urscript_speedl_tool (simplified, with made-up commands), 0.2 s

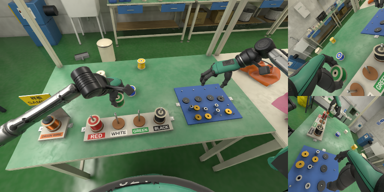R 338 437 431, -1 100 0, -97 -1 23, 74, tips 15 2 125, 23 91 126, 7 91 125, -10 40 66, -22 39 60. L -109 419 325, -1 100 1, -19 1 -98, 42, tips 15 -18 124, 24 -74 125, 6 -76 125, -10 -42 56, -22 -42 51. Base. Head -8 49. Camera 569, 0 78 63, 100 -1 0

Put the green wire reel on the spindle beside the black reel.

right: speedl(in_tool([0.000, 0.000, 0.000, 0.00, 0.00, 0.00]), a=5)
right: rq_move(57)
right: set_thumb([0.000, 0.000, 0.000])
right: set_index([0.000, 0.000, 0.000])
right: set_middle([0.000, 0.000, 0.000])
right: set_ring([0.000, 0.000, 0.000])
right: set_little([0.000, 0.000, 0.000])
left: speedl(in_tool([0.211, 0.033, -0.038, 0.00, 0.03, 0.61]), a=5)
left: rq_move(181)
left: set_thumb([0.000, 0.000, 0.000])
left: set_index([0.000, 0.000, 0.000])
left: set_middle([0.000, 0.000, 0.000])
left: set_ring([0.000, 0.000, 0.000])
left: set_little([0.000, 0.000, 0.000])
set_base([0.000, 0.000, 0.00])
set_head([0.00, 0.00])
